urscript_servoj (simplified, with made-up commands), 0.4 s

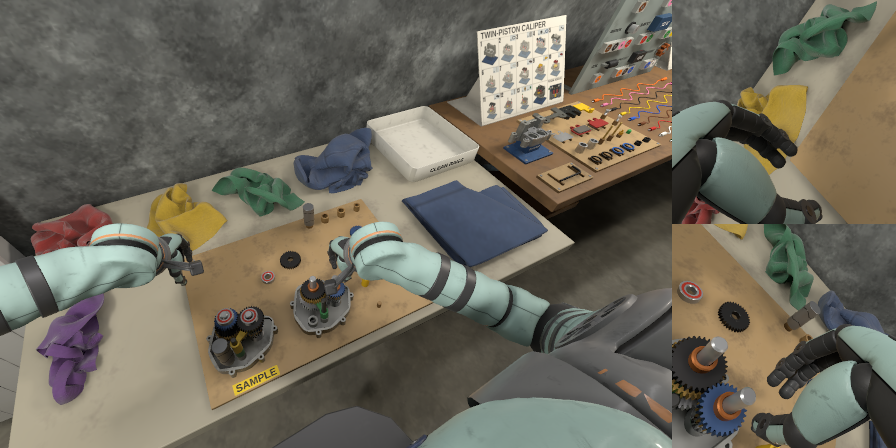R joints 7 39 -25 125 43 -100 78, 390 -236 128, -1 0 -100, 99 -11 -1, 23, tips 13 22 104, 20 57 105, 5 57 105. L joints 74 36 -86 92 59 -66 92, 520 37 160, 0 0 -100, -96 27 0, 38, tips 12 -14 104, 20 -64 105, 5 -64 105. Torso joints 360. Base. Camera 77 -39 688, 57 -33 -75, -49 -87 1
right: servoj([0.1269, 0.6794, -0.4372, 2.1893, 0.7436, -1.7389, 1.3671])
right: rq_move(182)
right: set_thumb([0.013, 0.022, 0.104])
right: set_index([0.020, 0.057, 0.105])
right: set_middle([0.005, 0.057, 0.105])
left: servoj([1.2857, 0.6252, -1.4954, 1.6092, 1.0219, -1.1550, 1.5995])
left: rq_move(134)
left: set_thumb([0.012, -0.014, 0.104])
left: set_index([0.020, -0.064, 0.105])
left: set_middle([0.005, -0.064, 0.105])
set_torso([0.360])
set_base([0.000, 0.000, 0.0000])

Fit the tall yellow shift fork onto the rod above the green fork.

right: servoj([0.0998, 0.8827, -0.4345, 2.1066, 0.8489, -1.3229, 0.9658])
right: rq_move(179)
right: set_thumb([0.013, 0.021, 0.104])
left: set_index([0.020, -0.065, 0.105])
